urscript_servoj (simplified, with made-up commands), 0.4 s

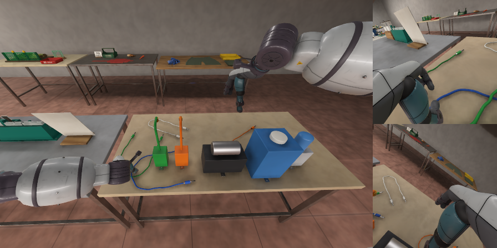R joints 116 67 -97 123 -111 74 -120, 612 -272 1249, 0 0 -100, 100 0 0, 119, tips 21 -14 152, 30 130 154, 6 130 155. L joints 76 57 -107 120 18 -80 144, 577 259 858, 27 -20 -94, -60 -80 0, 17, tips 24 -32 133, 26 -85 135, 8 -55 93. Torso joints 560. Base. Camera 124 -9 1549, 75 -9 -65, -11 -99 0
right: servoj([2.0292, 1.1721, -1.6899, 2.1508, -1.9328, 1.2882, -2.1025])
right: rq_move(0)
right: set_thumb([0.021, -0.014, 0.152])
right: set_index([0.030, 0.130, 0.154])
right: set_middle([0.006, 0.130, 0.155])
left: servoj([1.3323, 0.9862, -1.8675, 2.0935, 0.3110, -1.3924, 2.5185])
left: rq_move(218)
left: set_thumb([0.024, -0.032, 0.133])
left: set_index([0.026, -0.085, 0.135])
left: set_middle([0.008, -0.055, 0.093])
set_torso([0.560])
set_base([0.000, 0.000, 0.0000])

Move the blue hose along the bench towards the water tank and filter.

left: servoj([1.3170, 0.9477, -1.8802, 2.0518, 0.2993, -1.3914, 2.5493])
left: rq_move(229)
left: set_thumb([0.024, -0.037, 0.133])
left: set_index([0.026, -0.081, 0.135])
set_base([0.000, 0.000, 0.0001])
